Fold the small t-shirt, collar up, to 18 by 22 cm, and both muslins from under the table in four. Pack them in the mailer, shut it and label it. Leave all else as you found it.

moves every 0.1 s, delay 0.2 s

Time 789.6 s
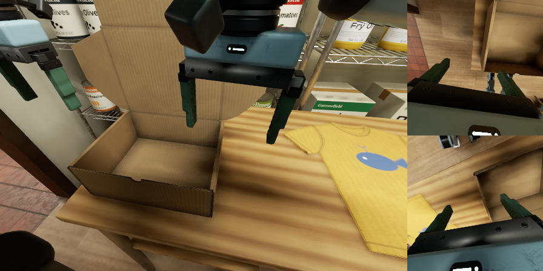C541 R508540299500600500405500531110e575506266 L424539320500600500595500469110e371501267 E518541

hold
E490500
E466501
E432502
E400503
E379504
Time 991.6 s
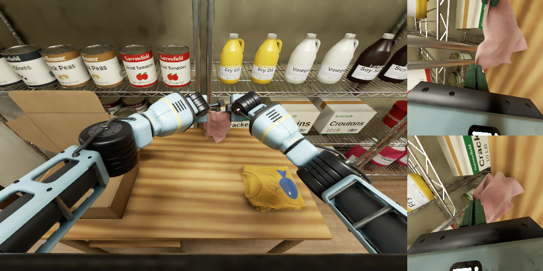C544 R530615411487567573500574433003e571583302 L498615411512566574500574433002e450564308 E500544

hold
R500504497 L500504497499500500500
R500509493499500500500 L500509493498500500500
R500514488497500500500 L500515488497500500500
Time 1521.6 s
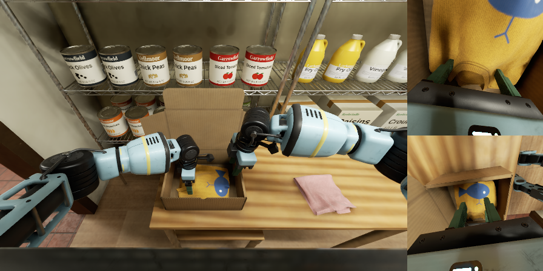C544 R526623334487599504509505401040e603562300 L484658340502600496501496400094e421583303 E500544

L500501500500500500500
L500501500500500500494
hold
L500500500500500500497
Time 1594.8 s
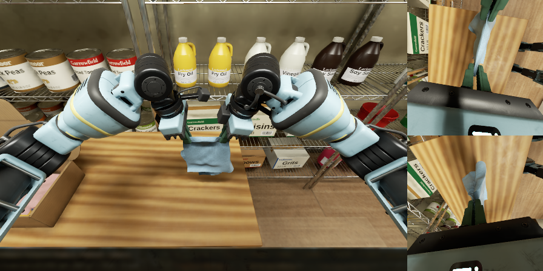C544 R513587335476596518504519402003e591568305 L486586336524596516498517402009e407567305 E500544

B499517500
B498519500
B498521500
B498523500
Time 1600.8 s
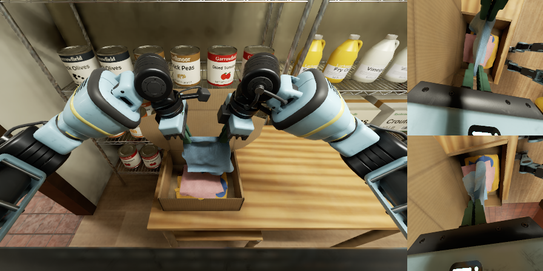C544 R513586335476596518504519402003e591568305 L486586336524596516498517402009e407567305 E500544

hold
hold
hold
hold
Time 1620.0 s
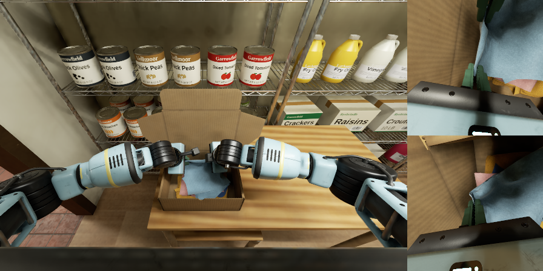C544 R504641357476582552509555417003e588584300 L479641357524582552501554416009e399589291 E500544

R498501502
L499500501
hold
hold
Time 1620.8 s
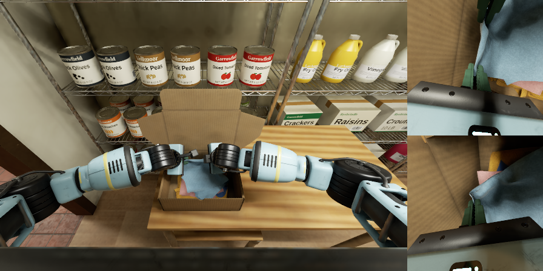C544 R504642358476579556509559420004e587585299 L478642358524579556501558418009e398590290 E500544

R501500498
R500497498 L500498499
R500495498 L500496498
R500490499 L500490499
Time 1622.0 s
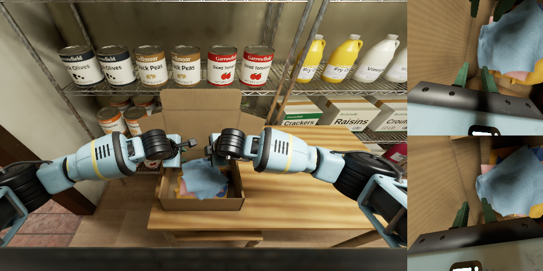C544 R505625352476586545509548413030e591577302 L477626352524586546501547412030e394581293 E500544

R508489472486499500500 L491489472486500500500
R506496482491499500500 L494496482491500500500
R502499494 L498499494
hold
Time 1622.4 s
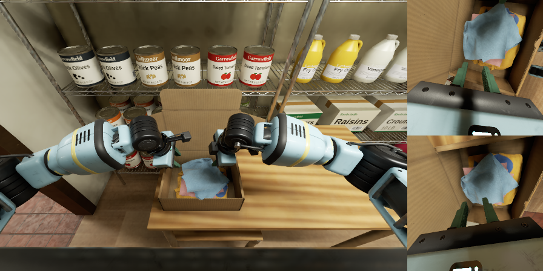C544 R509619340475593526510529405034e595574301 L473620339524593527501527404034e390577292 E500544

hold
hold
hold
R499503499499500501497 L500505501498499501500
R497508497497499502492 L500510501496497502497
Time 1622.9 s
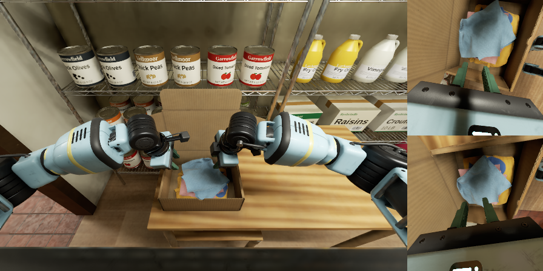C544 R509619339475594525510528404034e595574301 L473620338524594526501526403034e391577292 E500544

R495513496496498503500 L500516502495494503500
R493516495495498504495 L500520502494492504500e511503506
R493517494494498505500 L500522502493492504500
R493518493494497505496 L500521502493492504500
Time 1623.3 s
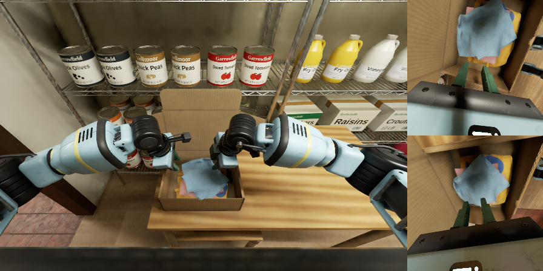C544 R507623338472594520511524404021e595577300 L473625339520596521506520402031e394579294 E500544

R494518493495497505500 L501521502492493503500
R494519492495498505497 L502522502492493502497
R494519493495499504500 L502522501493493502500
R493519493496499503500 L503520501494493502500
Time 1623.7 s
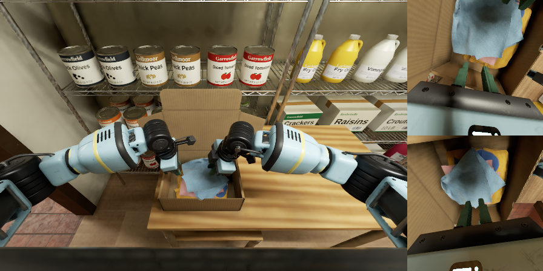C544 R504631334464593511513517402014e595582298 L473634340513598512517510402031e400582296 E500544

R495516494497499503500 L502516501495494501500
R497512495498499502500 L502512500496496500500
R498506498499500501500 L501506500498498500500
R499502499499500501497
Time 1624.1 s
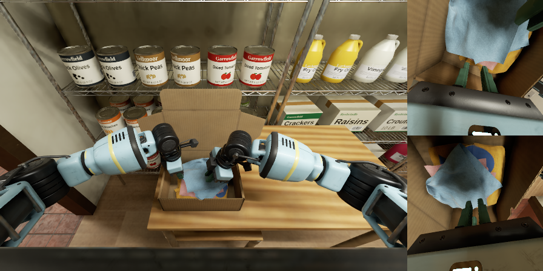C544 R502638332460591505513512402014e594587296 L474642340510599504526501403028e404585296 E500544

R500500500500500500497
R501500500500500500500
R500500500
hold
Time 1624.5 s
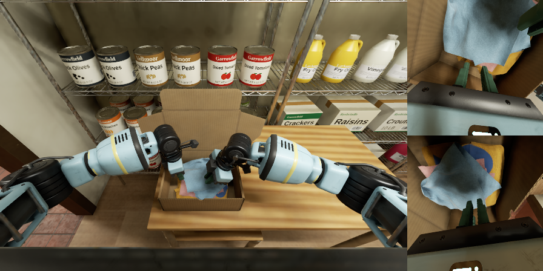C544 R502639331459591505514511402011e594587296 L474643340510599503527500404028e405585296 E500544

hold
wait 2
L501502500
L501504500
L500507500
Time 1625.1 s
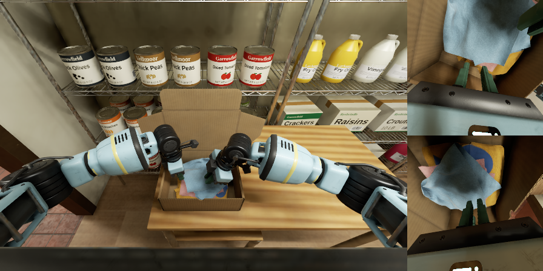C544 R502639331459591504514511402011e594587296 L474643340510599503527500404028e405585296 E500544

L500508500
L500509500
L501509500
L501509500
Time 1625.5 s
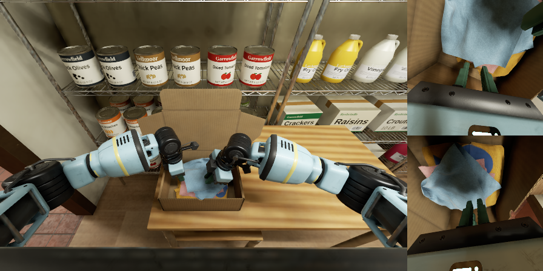C544 R502639331459591504514511402011e594587296 L475646340510599503527500404028e405586296 E500544

L500508499
L500506499
L500505500
hold
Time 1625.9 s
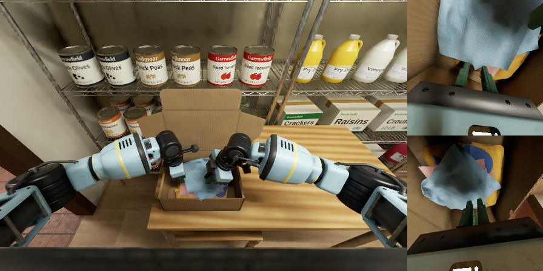C544 R502639331459591504514511402011e594587296 L475650340510599503527500404028e406588295 E500544

hold
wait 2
L500502500
L500503500500500500490
L500503499
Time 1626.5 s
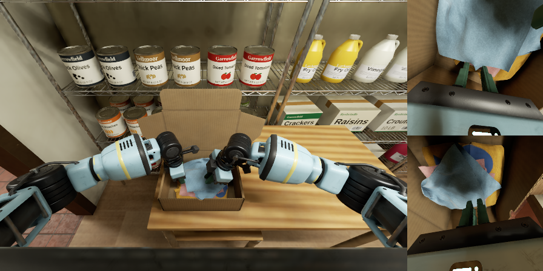C544 R502639331459591505514511402011e594587296 L475650340510599503527500404028e406588295 E500544

hold
hold
L500500500500500500491
hold
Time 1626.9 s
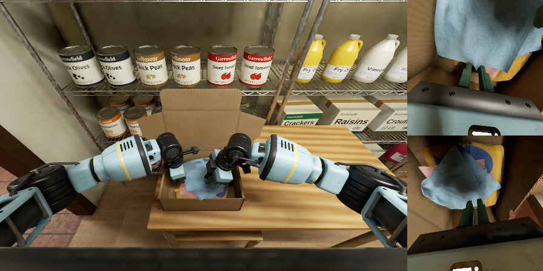C544 R502639331459591504514511402011e594587296 L475651340510599503527500404018e406589295 E500544

hold
hold
L500500500500500500495
hold
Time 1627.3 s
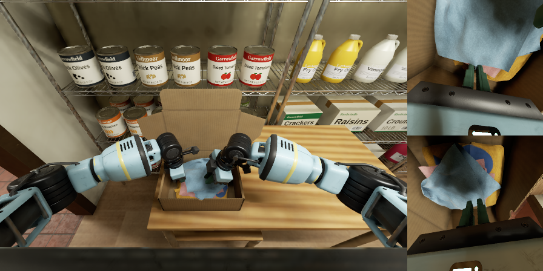C544 R502639331459591504514511402011e594587296 L475651340510599503527500404007e406589295 E500544

hold
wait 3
L498498500
L496496501
L495495503
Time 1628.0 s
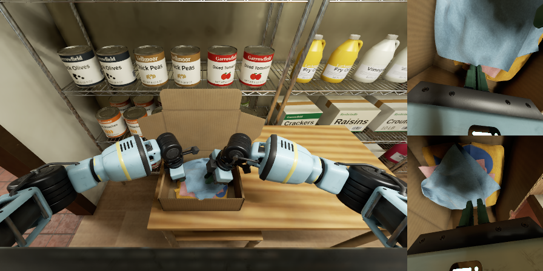C544 R502639331459591504514511402011e594587296 L475651340510599503527500404002e406588295 E500544

L495495504
L495495503
L496496502
L498498501
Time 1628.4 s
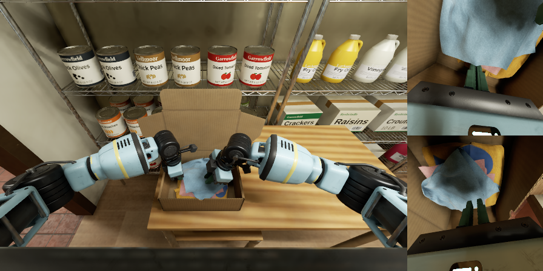C544 R502639331459591504514511402011e594587296 L472649341510599503527500404002e405587295 E500544

hold
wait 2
R500502500499500499500
R499505500498500497500
R499509500498500496500
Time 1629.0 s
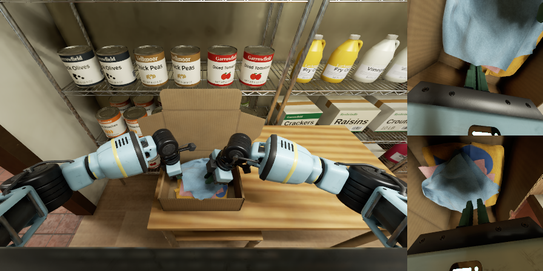C544 R502639331459591504514511402011e593587296 L472648341510599503527500404002e404587295 E500544

R498511500497500495500e490498505
R499512500497500495500
R498511500497500495500
R499512500496500495500
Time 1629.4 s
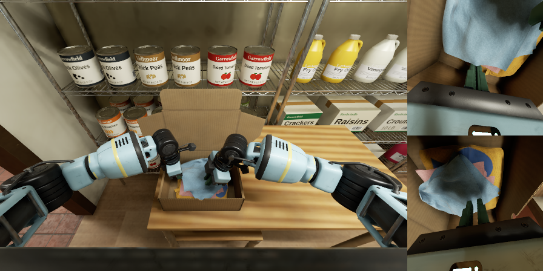C544 R501643331465594501514506401011e589587298 L472648341510599503527500404002e404587295 E500544

R498511500496500495500
R499509500497500496500
R499507500498500497500
hold
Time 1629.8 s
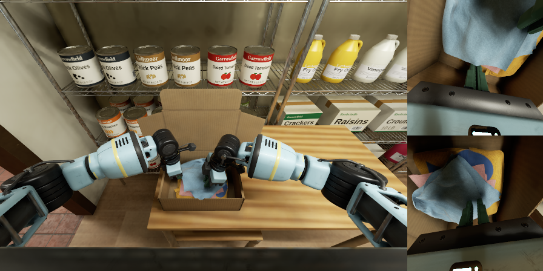C544 R501648331472596496514500401011e584587299 L472648341510599503527500404002e404587295 E500544

R500501500500500499500
hold
hold
L499500502501500501500
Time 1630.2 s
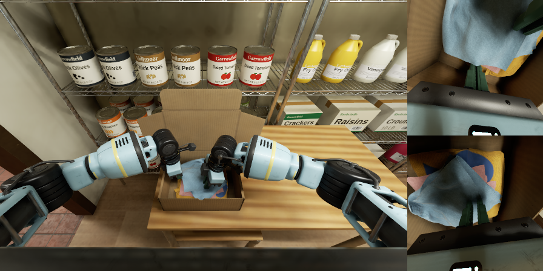C544 R501650331474596495514498401011e583588300 L472648341510599503527500404002e404587295 E500544

L498499504502501503500
L498499505503502504500
L498499506504502505500
L497499507505502506500
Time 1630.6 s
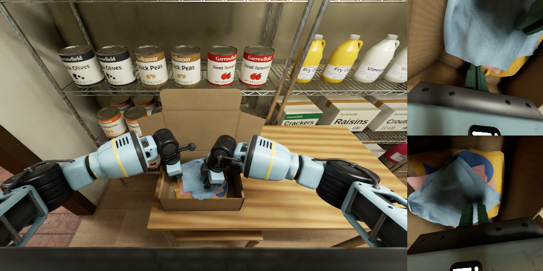C544 R501649331474596495514498401011e583587300 L472648343508600505526503403002e405586296 E500544

L497498507505502506500
L498499506505502505500
L498499506505502505500
L498498506505502505500
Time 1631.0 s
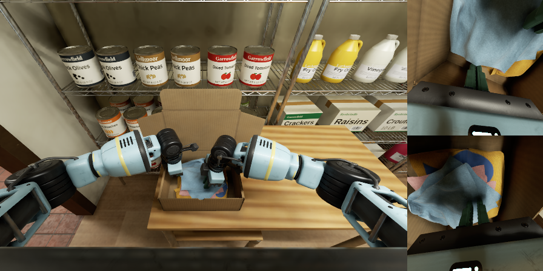C544 R501649331474596495514498401011e583587300 L470648345500599511522511403002e407585297 E500544

L499498506505502505500
L499499505505502505500
L498499505505502505500
L499499504504502505500
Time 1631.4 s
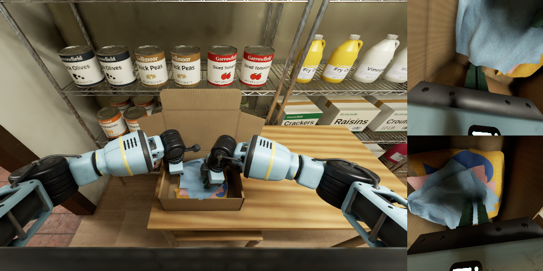C544 R501649331474596495514498401011e583587300 L470647348493598519518520404002e408584298 E500544

L500500502503502503500
L500500501
hold
hold
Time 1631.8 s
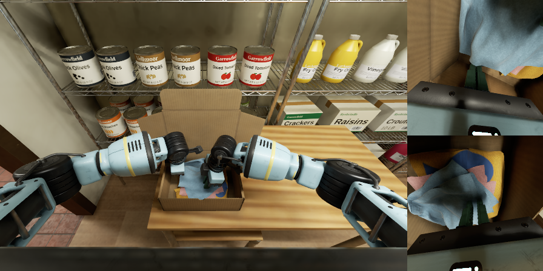C544 R501649331474596495514498401011e583587300 L469647349488596524514526404002e409584299 E500544

L500502499500499502500
L500505499500499502510
L501505499500499502506
L500504499500499502510
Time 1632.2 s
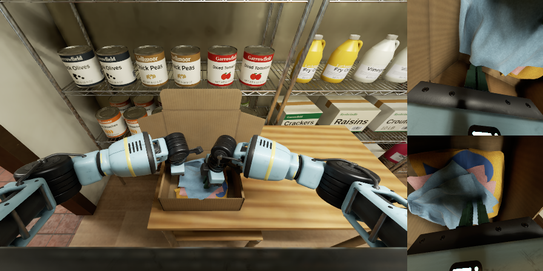C544 R501649331474596495514498401011e583587300 L469648349486596524514526404003e410584299 E500544

hold
hold
hold
L500500501500501500503
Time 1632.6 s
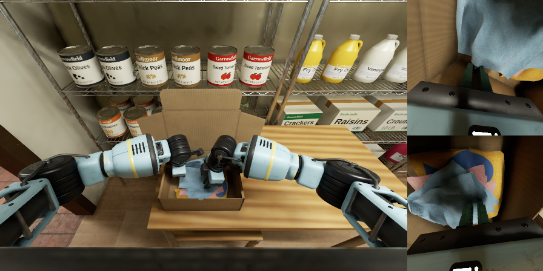C544 R501649331474596495514498401011e583587300 L469649349484596524515526405013e411585299 E500544

L500499500
L500497500
L501493499
L501489498
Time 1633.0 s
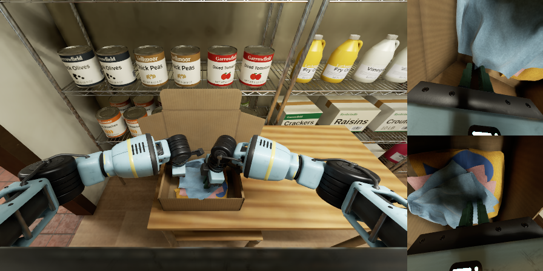C544 R501649331474596495514498401011e583587300 L469648349485596524514526404016e411584299 E500544

L501487497499500498500e494492502
L502488496498501495500
L501492497499501496500
hold
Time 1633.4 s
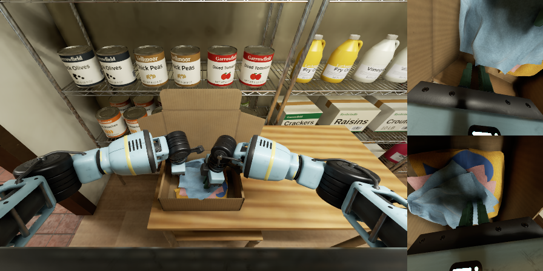C544 R500649331474596495514498401011e583588299 L470643347488597523514525404016e409582300 E500544

hold
hold
hold
L501501497498501499500
L502501493496502498495
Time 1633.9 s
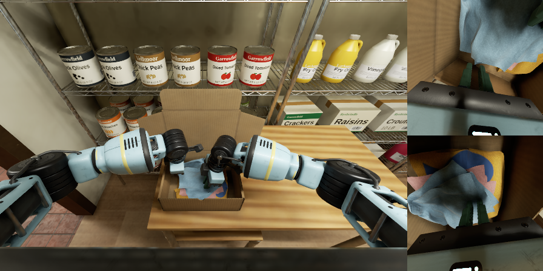C544 R501649331474596495514498401011e583587299 L470642347489597523514524404016e408582300 E500544

L504502489493503496500
L505503487492504495493
L505504486491504496500
L505505486491504496500
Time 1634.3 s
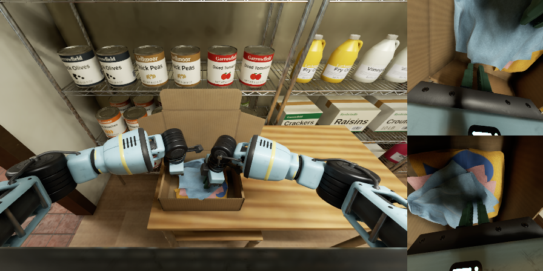C544 R501649331474596495514498401011e583587300 L471643344494599516512517402008e407582299 E500544

L505507487490504496500
L504509488490504497500
L505511489490505497500
L504513490491505497503
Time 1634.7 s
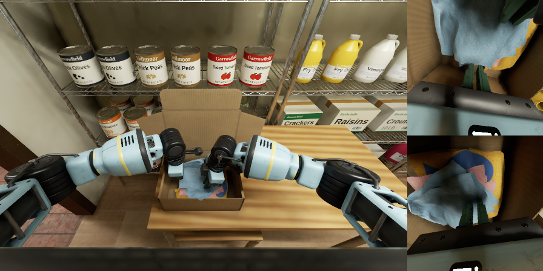C544 R501649331474596495514498401011e583587300 L473646338501600503507502400008e407584298 E500544

L502514493494503498503
L501514496497501500495
L501512498
L501509499
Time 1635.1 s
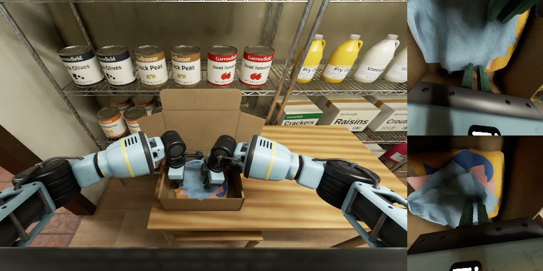C544 R501649331474596495514498401011e583587299 L475651335504600491501491400011e409587297 E500544

L500505500
hold
hold
hold
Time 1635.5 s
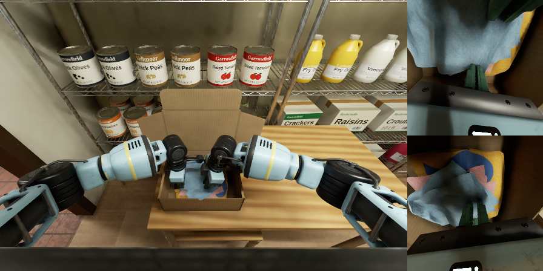C544 R501649331474596495514498401011e583587300 L475654334503600491501491400003e410588297 E500544

hold
L500501499
L501501498
L502501496500500499500
L503501494499500499500
L503501493
L503500493499500499500
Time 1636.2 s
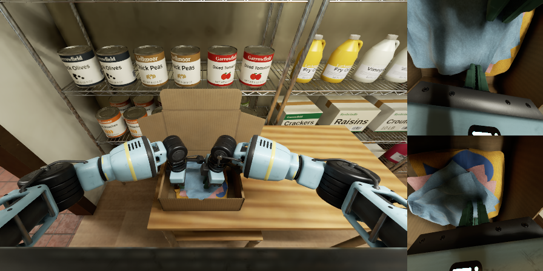C544 R501649331474596495514498401011e583587299 L476655333504600491501491400003e410589296 E500544

L503500494499500499500
L502500494499500499500
L503500493499500499500
L502500493499500499500
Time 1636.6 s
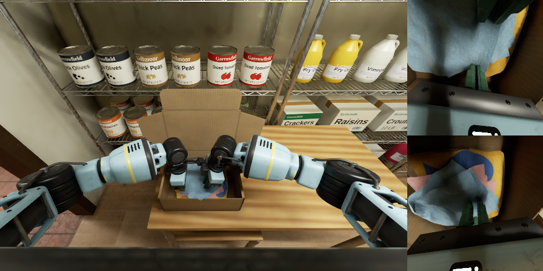C544 R501649331474596495514498401011e583587300 L477655330505599490501490401003e409589296 E500544

L502500494499500499500
L501500496499500499500
hold
hold
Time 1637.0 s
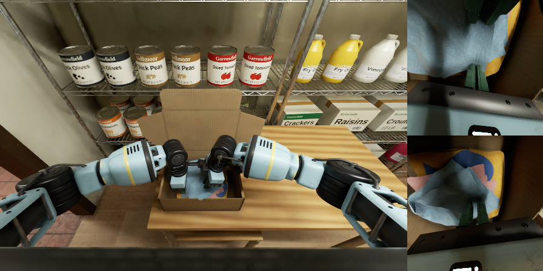C544 R501649331474596495514498401011e583587300 L478655328507599488501488401003e409590295 E500544

L500500500
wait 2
L500496500
L500492500501499500505
L499488501502499500500
L498486502503498501504
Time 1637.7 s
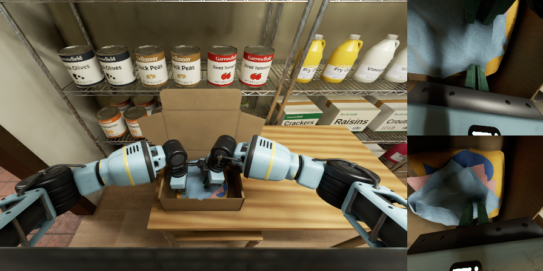C544 R501649331474596495514498401011e583587299 L478654327507599488501488401003e408590295 E500544

L496485506504496503500
L494487511505494504506
L493489515505494504500
L492492517505494504504e500490505
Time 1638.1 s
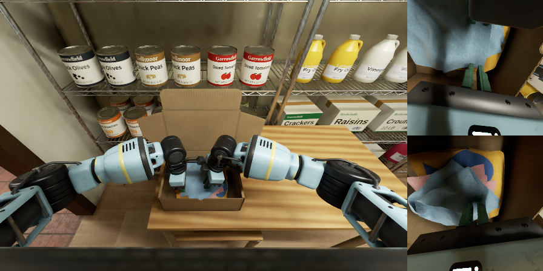C544 R501649331474596495514498401011e583587300 L476648329505600493506493400015e407587296 E500544

L492496517505493504500
L492498517505493505505
L492501516505493505500
L493501517506493505500
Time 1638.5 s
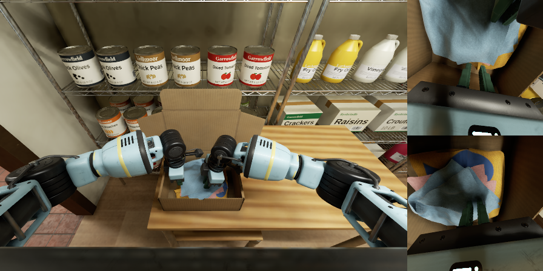C544 R501649331474596495514498401011e583587300 L473645336499600501516501401024e407584298 E500544

L493501515505495504500
L495501511503496503500
L498500505
hold
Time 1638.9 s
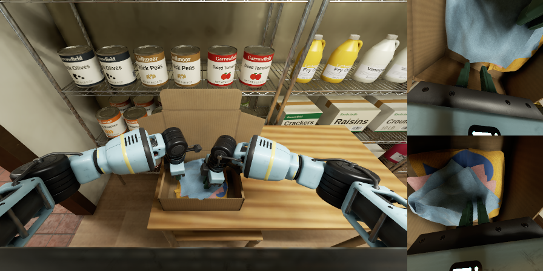C544 R501650331474596495514498401011e583587300 L470645343492599508524509403024e409583299 E500544

L500500500
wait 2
L499502501500501501500
L497504501499502503500
L496507501498503504500
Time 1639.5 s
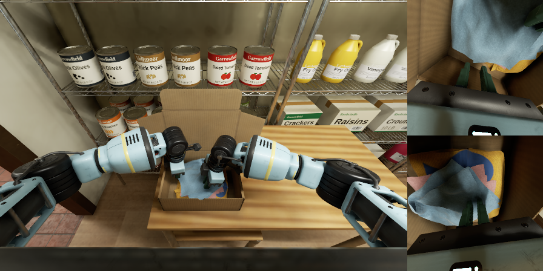C544 R501649331474596495514498401011e583587300 L470645344491599508525510404024e410583299 E500544

L496509502498503505500
L496510501498503505500
L498510501498503504500
L499510500498503503500
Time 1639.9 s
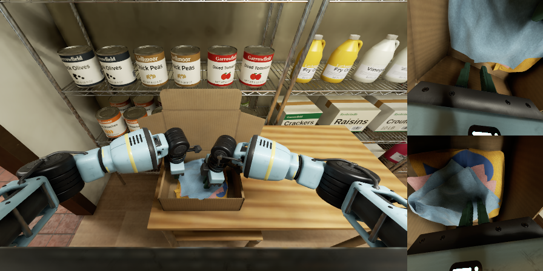C544 R501650331474596495514498401011e583587300 L468649344485599506520509402024e413584300 E500544

L500510500499503502500
L500508500499502502500
L500506500
L500503500
